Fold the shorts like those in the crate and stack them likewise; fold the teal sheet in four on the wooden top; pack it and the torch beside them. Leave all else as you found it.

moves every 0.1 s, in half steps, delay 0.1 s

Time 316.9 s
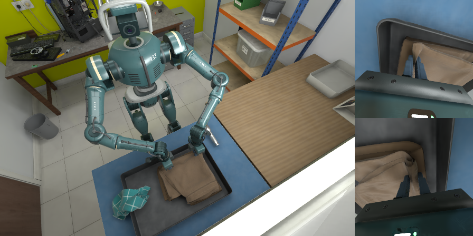C557 R475742322512599490457514589025e398663337 L514742340499599484543486411007e548662412

R502468499499500496500
R503458497499500496500
R503458497499500496503
R501458496499500496500
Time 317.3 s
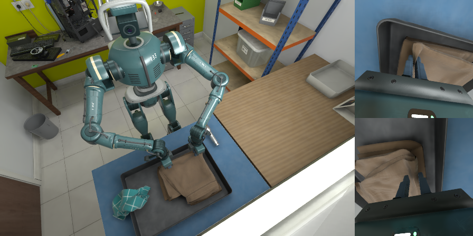C557 R476735322515598490457516589028e396661336 L514742340499599484543486411007e548662412

R502460491498498494506
R504468462495498489500e484482496
R505478428491498484505e481486497
R504482410489496482500 L500500500
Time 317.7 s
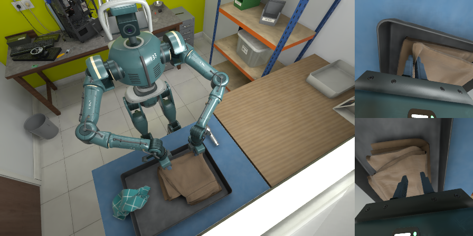C557 R476727316521597487457521588038e392657335 L514741340499599484543486411007e548662412

R504484408488496480506
R504482410488496480500
R505484412488496480503
R508496415489496482500
